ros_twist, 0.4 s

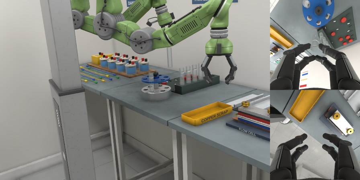R 337 -527 205, 0 0 -100, 79 -61 0, 42, tips 19 -28 146, 18 29 146, -18 29 147, -18 -29 147. L 423 -55 284, 24 -12 -96, 44 90 0, 18, tips 18 16 147, 18 -18 146, -18 -5 143, -18 7 143. Base. Camera -345 -1391 508, 36 89 -29, 91 -40 -8

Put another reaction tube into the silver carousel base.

right_twist: {linear: {x: 0.000, y: 0.000, z: 0.000}, angular: {x: 0.00, y: 0.00, z: 0.00}}
right_gripper: {position: 0.042}
right_thumb: {thumb_x: 0.000, thumb_y: 0.000, thumb_z: 0.000}
right_index: {index_x: 0.000, index_y: 0.000, index_z: 0.000}
right_middle: {middle_x: 0.000, middle_y: 0.000, middle_z: 0.000}
right_ring: {ring_x: 0.000, ring_y: 0.000, ring_z: 0.000}
left_twist: {linear: {x: -0.110, y: -0.020, z: -0.082}, angular: {x: 0.01, y: -0.01, z: -0.02}}
left_gripper: {position: 0.003}
left_thumb: {thumb_x: 0.000, thumb_y: 0.000, thumb_z: 0.000}
left_index: {index_x: 0.000, index_y: 0.000, index_z: 0.000}
left_middle: {middle_x: 0.000, middle_y: 0.000, middle_z: 0.000}
left_ring: {ring_x: 0.000, ring_y: 0.000, ring_z: 0.000}
cmd_vel: {linear: {x: 0.000, y: 0.000}, angular: {z: 0.000}}
